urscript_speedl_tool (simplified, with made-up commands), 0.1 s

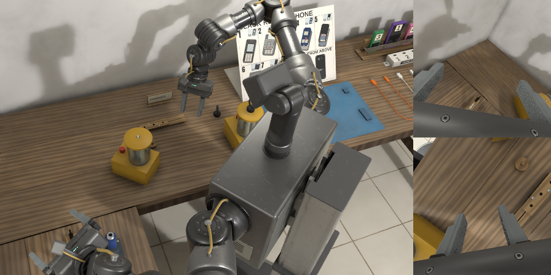R 30 1271 1167, -11 94 -33, -95 0 32, 48. L -262 992 528, -67 40 63, 60 -21 77, 110. Base. Camera 1405, 5 77 64, 100 -7 0

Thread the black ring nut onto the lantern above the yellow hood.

right: speedl(in_tool([-0.174, -0.096, 0.020, 0.12, -0.43, -0.47]), a=5)
right: rq_move(144)
left: speedl(in_tool([0.000, 0.000, 0.000, 0.00, 0.00, 0.00]), a=5)
left: rq_move(0)
set_base([0.000, 0.000, 0.00])
